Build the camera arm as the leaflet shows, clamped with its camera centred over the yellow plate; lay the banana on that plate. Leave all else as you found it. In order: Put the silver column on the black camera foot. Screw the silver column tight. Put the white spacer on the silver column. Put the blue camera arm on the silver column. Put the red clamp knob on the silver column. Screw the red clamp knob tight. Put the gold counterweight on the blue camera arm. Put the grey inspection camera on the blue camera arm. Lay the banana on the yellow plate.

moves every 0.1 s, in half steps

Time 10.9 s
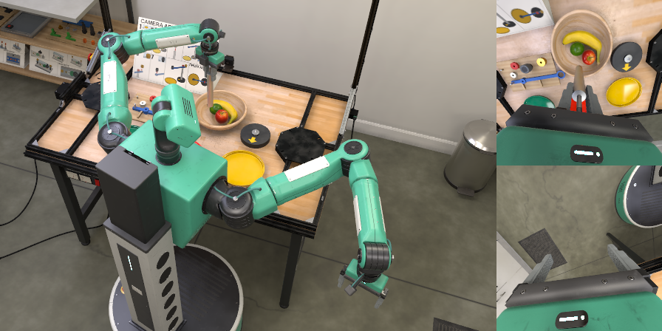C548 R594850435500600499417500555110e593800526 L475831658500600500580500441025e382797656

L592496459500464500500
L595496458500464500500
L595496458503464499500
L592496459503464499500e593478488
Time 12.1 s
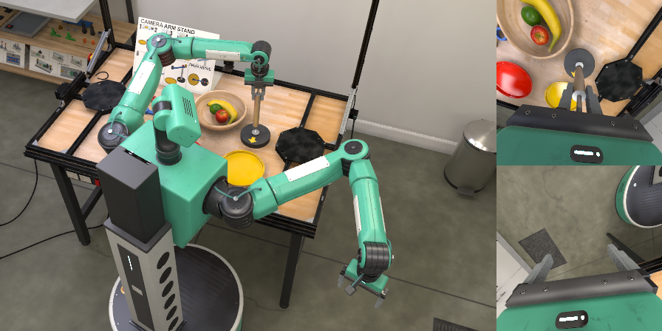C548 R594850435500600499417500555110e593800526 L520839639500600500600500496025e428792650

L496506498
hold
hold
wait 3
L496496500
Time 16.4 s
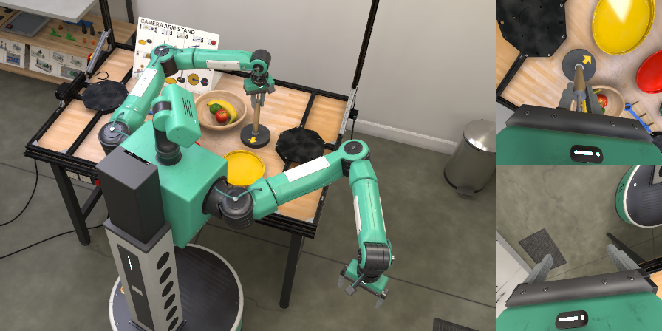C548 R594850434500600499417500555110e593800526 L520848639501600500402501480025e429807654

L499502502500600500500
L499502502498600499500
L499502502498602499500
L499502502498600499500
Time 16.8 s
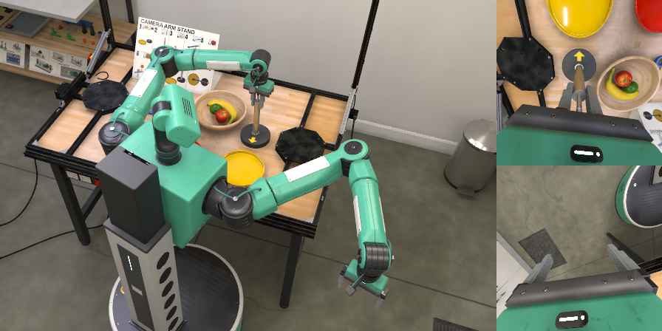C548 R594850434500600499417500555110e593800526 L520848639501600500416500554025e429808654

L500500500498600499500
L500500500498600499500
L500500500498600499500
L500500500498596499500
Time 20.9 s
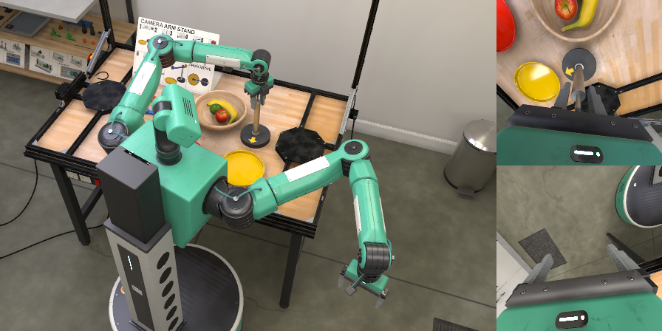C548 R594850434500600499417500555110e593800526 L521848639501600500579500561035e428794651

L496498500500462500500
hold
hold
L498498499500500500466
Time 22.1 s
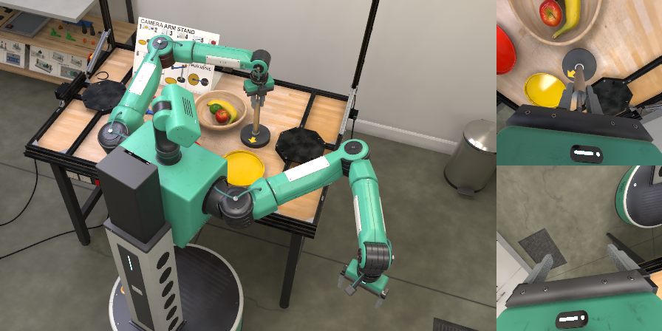C548 R594850435500600499417500555110e593800526 L520848639500600500596500529025e428796651

L500498500498604499500
L500498500498602499500
L498498499498602499500
L500498500498604499500
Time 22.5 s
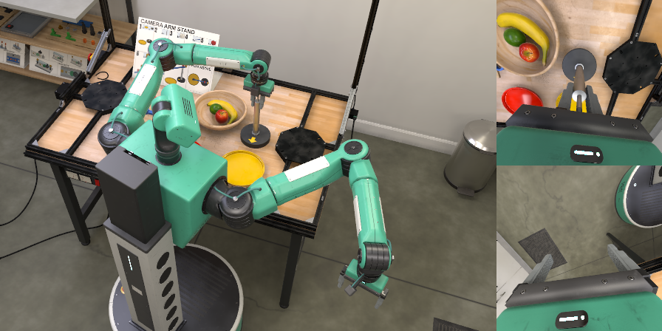C548 R594850434500600499417500555110e593800526 L520848639500600500588500452025e428800652

L500498500498604499500e502508501
L498498499498604499500
L500498500498602499500
L500498500498602499500
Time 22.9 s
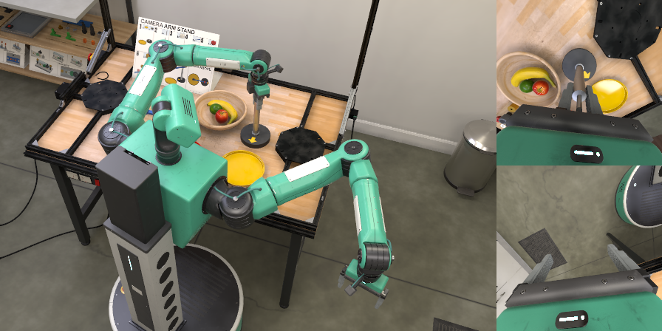C548 R594850434500600499417500555110e593800526 L520848639500600500528500404025e428802653

L498498499498604499500
L500498500498604499500
L500498500498604499500
L498498499498604499500
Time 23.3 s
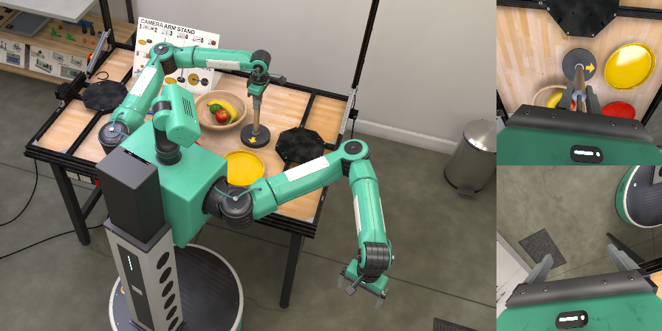C548 R594850434500600499417500555110e593800526 L520849639501600500450501413025e429805653

L498498499498604499500
L498498499498604499500
L498498499498604499500
L498498499498602499500
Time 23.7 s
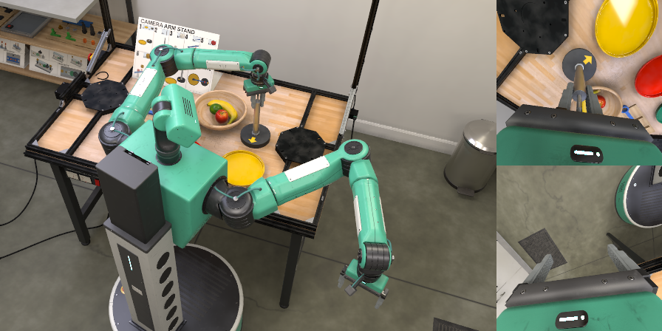C548 R594850434500600499417500555110e593800526 L520849639501600501403501475025e429807654

L498498499498604499500
L498498499498604499500
L498498499498602499500e507504499
L498496499498602499500
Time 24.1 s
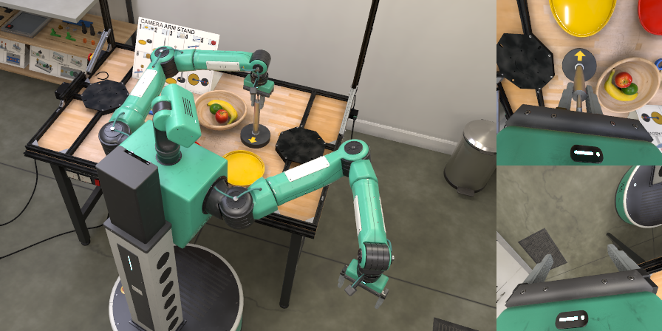C548 R594850434500600499417500555110e593800526 L520849639501600500414501551025e429809654

L498496499498604499500
L498496499500602500500
L498496499500602500500
L498496499500580500500
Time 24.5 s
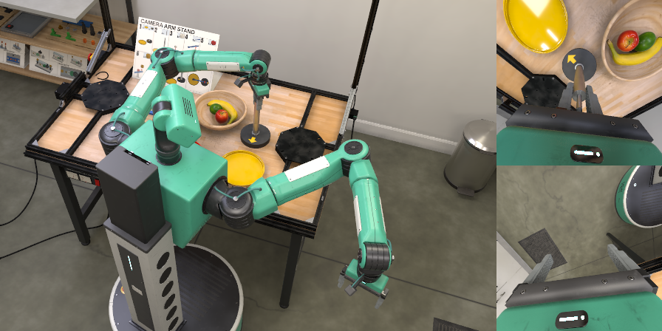C548 R594850434500600499417500555110e593800526 L520849639501600500467500594025e429811654

L498496499500538500500
hold
hold
L498496499500500500510
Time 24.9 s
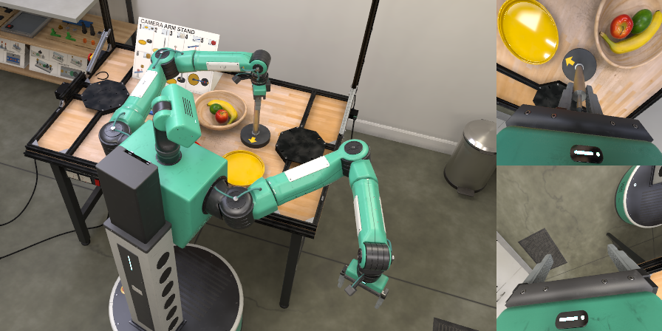C548 R594850434500600499417500555110e593800526 L520849639501600500493500600025e430811654

hold
hold
hold
L498500499500492500500
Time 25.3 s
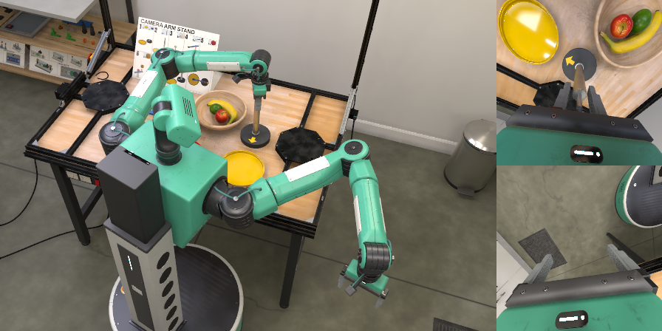C548 R594850434500600499417500555110e593800526 L521848639501600500493500600035e430811654

L498500499500456500500
L496498498500418500500
L496498498500400500500
L496498500500396500500
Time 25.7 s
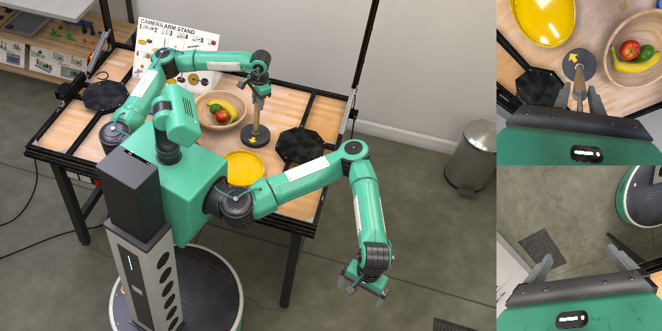C548 R594850434500600499417500555110e593800526 L521848639501600500443500582035e430810654

L497498501500398500500e501488498
L498498499500398500500
L498498499500396500500
L496498498500396500500
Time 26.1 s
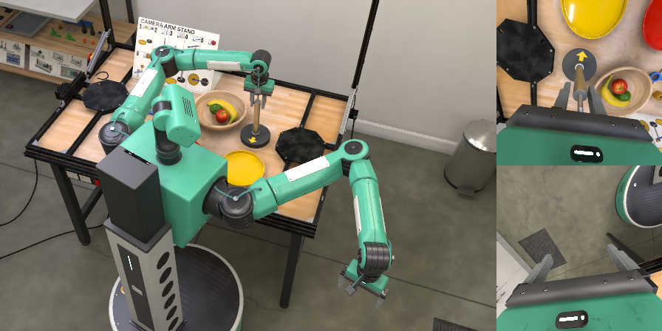C548 R594850434500600499417500555110e593800526 L521848639500600500401500517035e429808654

L496498498500396500500
L498498499500398500500
L497498501500398500500
L498498499500396500500
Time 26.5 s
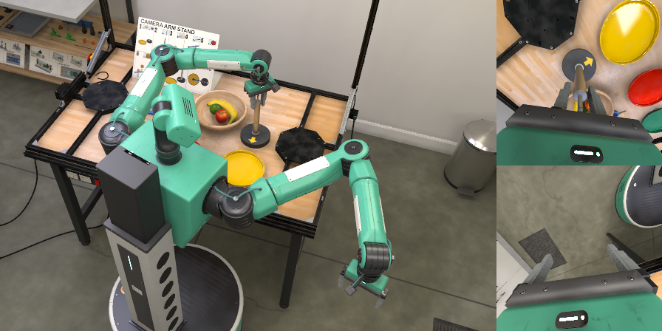C548 R594850434500600499417500555110e593800526 L521848639500600500419500441035e429806653

L496498498501398498500e496486498
L496498498500398500500
L496498500500396500500
L497498501500398500500
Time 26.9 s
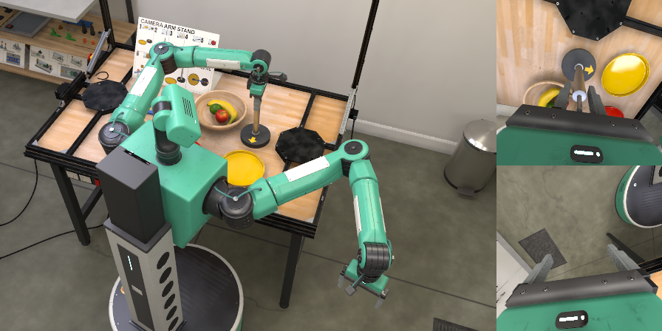C548 R594850434500600499417500555110e593800526 L521848639501600500485500401035e429803653

L498498499500396500500
L498498499500396500500
L496498498500398500500
L496498500502396501500
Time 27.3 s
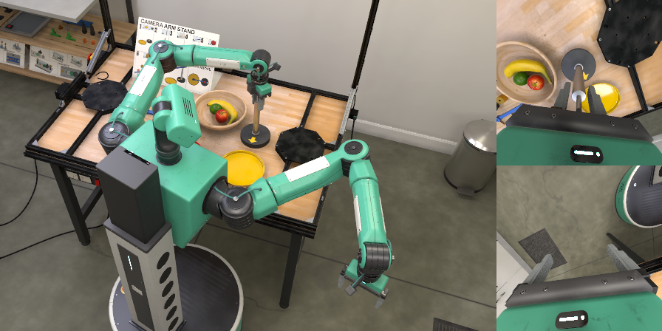C548 R594850434500600499417500555110e593800526 L521848639501600499560499420035e428801653

L497498501502396501500
L498498499500396500500
L498498499500396500500e502482495
L498498499500398500500
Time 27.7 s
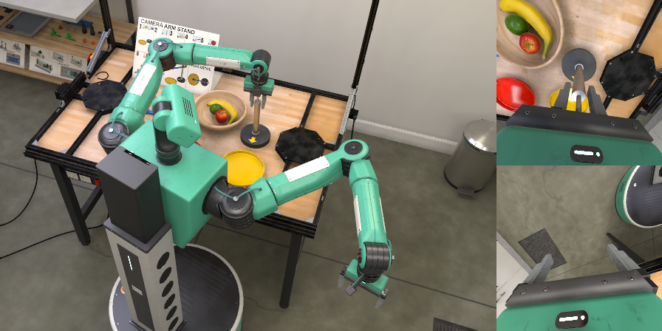C548 R594850435500600499417500555110e593800526 L521849639501600500599499487035e428798652

L496496498500398500500
L496498498500396500500
L497498501500396500500
L498498499500404500500
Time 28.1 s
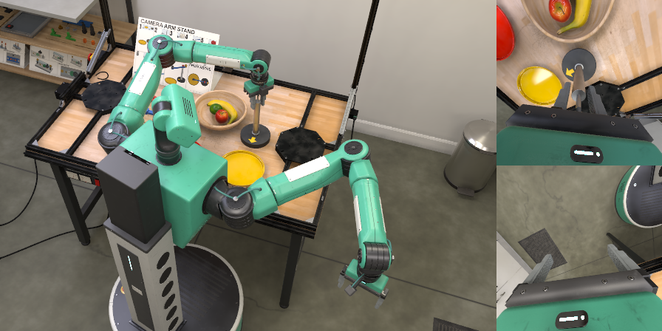C548 R594850434500600499417500555110e593800526 L521848639501600500578499562035e428794651

L498498499500442500500
L496498498500480500500
hold
L498498499500500500466
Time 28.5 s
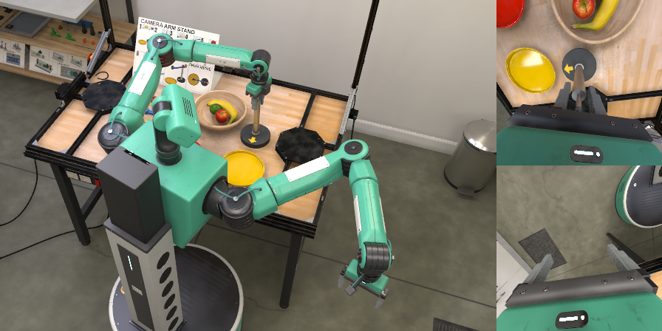C548 R594850434500600499417500555110e593800526 L521848639501600500560500580035e428793651

hold
hold
hold
L497498501500508500500
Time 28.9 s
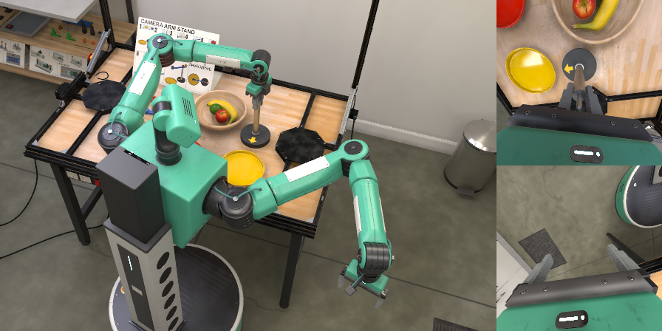C548 R594850434500600499417500555110e593800526 L521848639501600500559500580025e428793651

L497498501498546499500
L497498501498584499500
L497498501498600499500
L497498501498604499500
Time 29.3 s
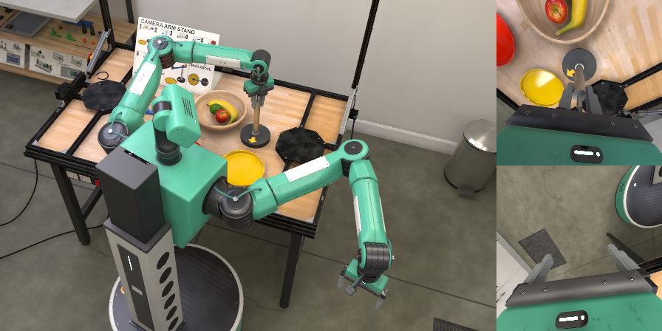C548 R594850434500600499417500555110e593800526 L521848639500600500588500548024e428796651

L497498501498604499500e504510502
L499498502498604499500
L500498500498606499500
L498498499498604499500
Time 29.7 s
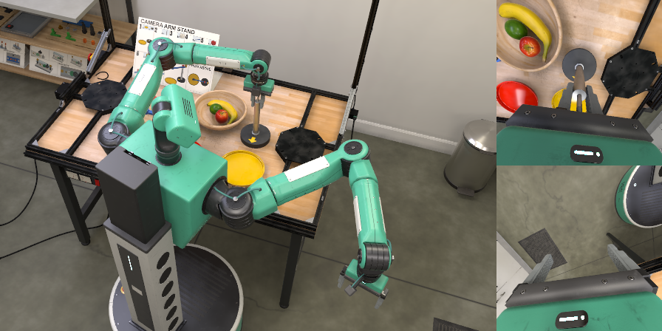C548 R594850434500600499417500555110e593800526 L520848639500600500592500462024e428798652

L498498499498606499500
L500498500498606499500
L500498500498604499500
L500498500498604499500
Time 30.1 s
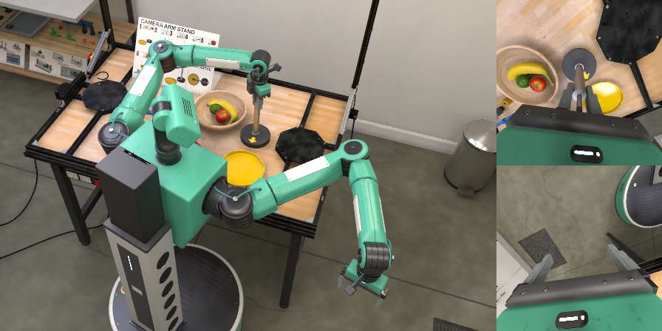C548 R594850434500600499417500555110e593800526 L520848639501600500538500407024e428802653

L500498500498606499500
L500498500498604499500
L500498500498604499500
L500498500498606499500
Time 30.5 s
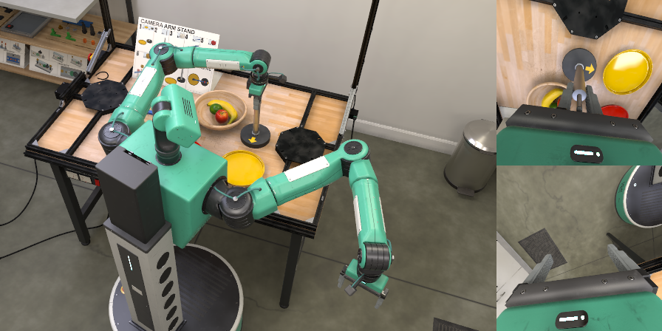C548 R594850434500600499417500555110e593800526 L520848639501600500460501408024e429805653

L500498500498606499500e504506500
L501498498498606499500
L499498497498606499500
L499498497498604499500
